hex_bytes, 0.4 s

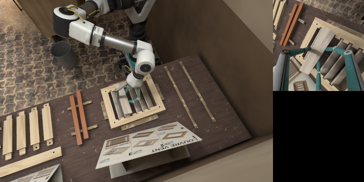R -112 839 382, -41 90 -14, 85 44 29, 59, tips 0 -37 199, 30 18 199, -31 18 199. Base. Camera 930, -5 89 44, 100 5 0

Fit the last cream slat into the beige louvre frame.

8088148A298B807805BF9800800800800800800800800800800800800
